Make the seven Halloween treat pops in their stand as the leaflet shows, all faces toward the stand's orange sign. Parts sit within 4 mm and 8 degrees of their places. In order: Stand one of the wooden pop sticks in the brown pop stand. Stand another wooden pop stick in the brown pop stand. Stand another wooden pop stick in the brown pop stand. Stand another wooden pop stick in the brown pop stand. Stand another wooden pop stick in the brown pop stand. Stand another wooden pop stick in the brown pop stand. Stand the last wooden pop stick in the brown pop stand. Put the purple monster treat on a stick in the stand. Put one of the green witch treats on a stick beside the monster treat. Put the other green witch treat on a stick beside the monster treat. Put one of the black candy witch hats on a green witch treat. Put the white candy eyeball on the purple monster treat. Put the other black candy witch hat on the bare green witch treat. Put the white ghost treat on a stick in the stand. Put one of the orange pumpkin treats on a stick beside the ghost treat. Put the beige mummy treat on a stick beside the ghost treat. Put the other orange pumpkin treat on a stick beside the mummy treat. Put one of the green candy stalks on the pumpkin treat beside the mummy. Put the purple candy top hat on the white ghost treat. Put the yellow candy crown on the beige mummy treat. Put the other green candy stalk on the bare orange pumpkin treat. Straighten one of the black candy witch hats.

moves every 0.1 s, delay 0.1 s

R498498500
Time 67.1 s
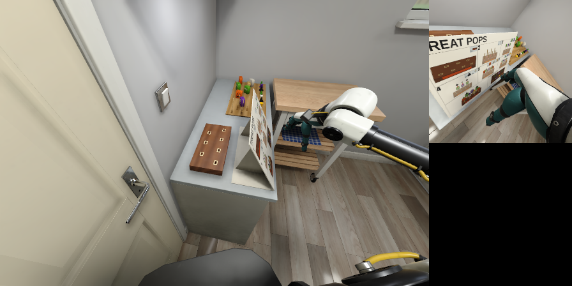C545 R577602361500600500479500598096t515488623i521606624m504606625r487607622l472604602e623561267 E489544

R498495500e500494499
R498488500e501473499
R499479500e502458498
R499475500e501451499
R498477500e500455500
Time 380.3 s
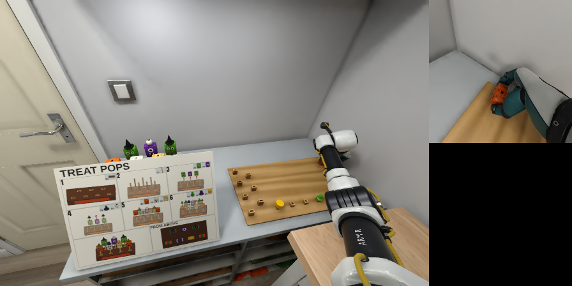C537 R645633400490596526593500536044t515516624i523574625m507575625r490540561l479540555e589590305 E477533

R498485497i500494499m499494499r500501497l500500498
R495474498500498500500
R484470500499491503500
R471475501497483505500r499501498l500501499
R462480501495477506500
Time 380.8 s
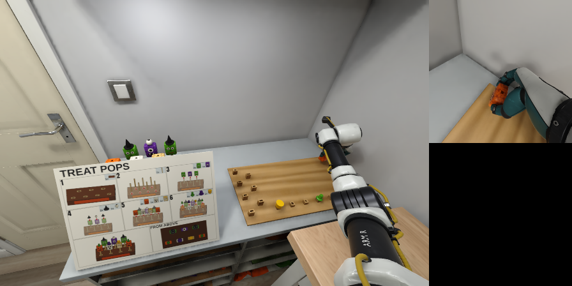C537 R641625400486596524591503542044t515516624i524574625m506575625r490541558l479540552e592589304 E477533

R457485501495474507500
R456485500496473507500
R456485498497472506500r500501499l500501499
R457485496498472505500
R458485494498472505500
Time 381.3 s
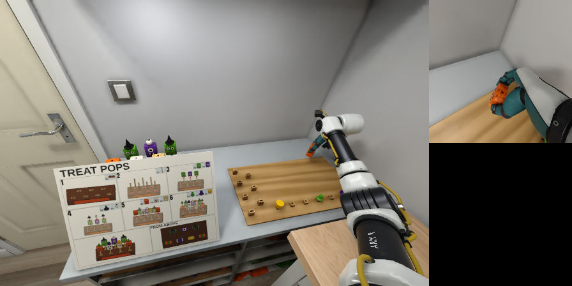C537 R620618400470595507563514576044t515516624i524574625m506575625r490542556l478542551e596586301 E477533

R459485492498472504500
R459484491499472503500
R460484489500472503500
R461484487501472503500
R463484485501472503500
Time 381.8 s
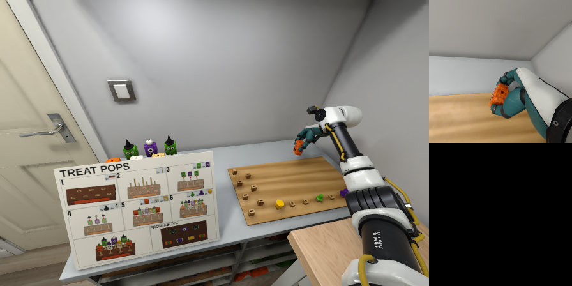C537 R599611395466593488516518597044t515516624i524574625m506575625r490543556l478542551e598584300 E477533

R464484483502472503500
R466484482502472502500t499512498
R467485481503472502500
R467485480503472502500
R468485479503472502500
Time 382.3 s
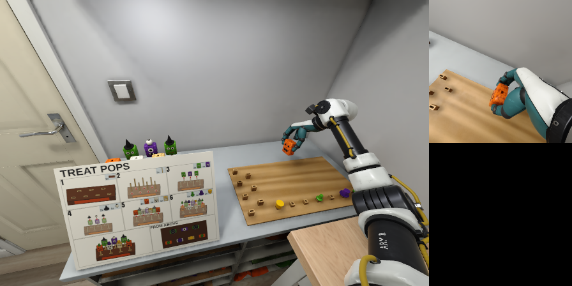C537 R584605388472593477473515595044t514516624i524574625m506575625r490543556l478542551e600582299 E477533

R470485478504472502500
R472486477504473502500
R474487475504473502500
R474487474504473502500
R475487473504472503500t502512499m500493498
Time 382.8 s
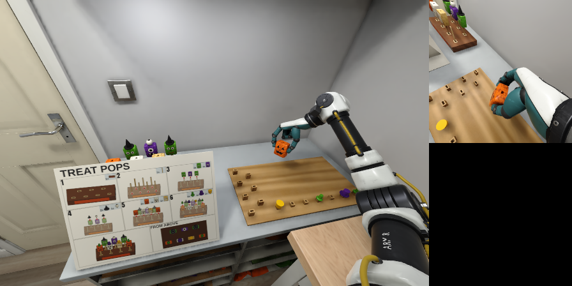C537 R570599376482594472433509573044t514516624i524574625m506575625r490543556l478542551e601580299 E477533

R477488473504473503500
R480488475505475503500
R483490477504478502500
R486491481503482502500
R489493486502487502500
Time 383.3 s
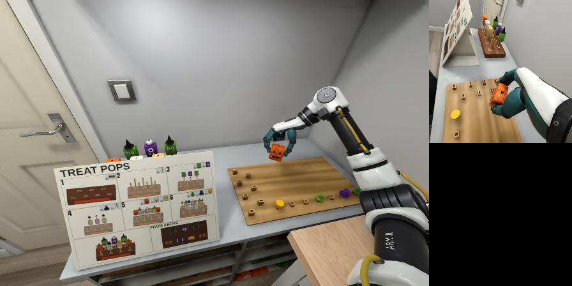C537 R561595365490596473408501539044t515515624i524574625m506574625r490543556l478542551e602579298 E477533

R494496491501493501500
hold
R499498498500499500500
hold
hold
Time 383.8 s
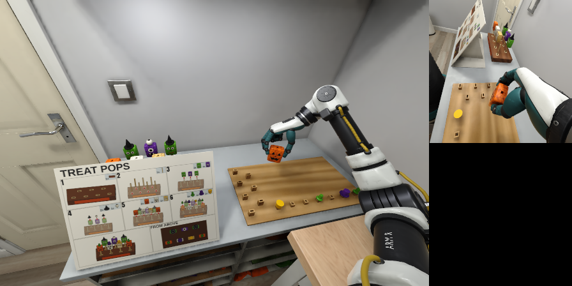C537 R559594362491596473405500530044t515515624i524574625m506574625r490543556l478542551e602579299 E477533

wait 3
R500499499
hold
hold
R499498499
hold
hold
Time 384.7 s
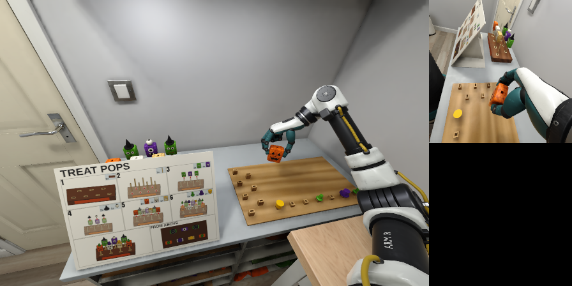C537 R559594362491596473405500530044t515515624i524574625m506574625r490543556l478542551e601579299 E477533

B500500503
B501502513
B502504528
B503506542
B504507553
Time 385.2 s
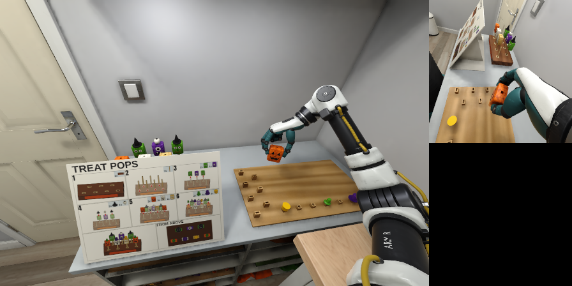C537 R559594362491596473405499530044t515515624i524574625m506574625r490543556l478542551e601579299 E477533

B504509563
B505510570
B505510572
B505510572
Rt500512498 B504510570
